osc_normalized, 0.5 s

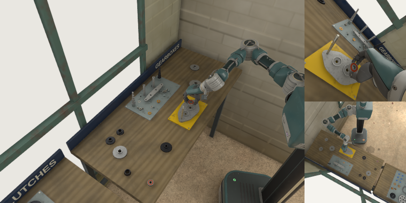R 527 -221 73, -2 -5 -100, 95 -31 0, 29, tips 16 25 124, 24 69 125, 5 68 125, -10 43 56, -22 42 51. Base. Camera 592 754 1091, 11 -67 -73, -99 -17 0

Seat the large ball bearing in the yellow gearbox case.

[-0.009, -0.002, -0.070, 0.004, 0.003, -0.044, 0.70, 0.000, 0.000, 0.000, 0.000, 0.000, 0.000, 0.000, 0.000, 0.000, 0.000, 0.000, 0.000, 0.000, 0.000, 0.000, 0.000, 0.000, 0.000]
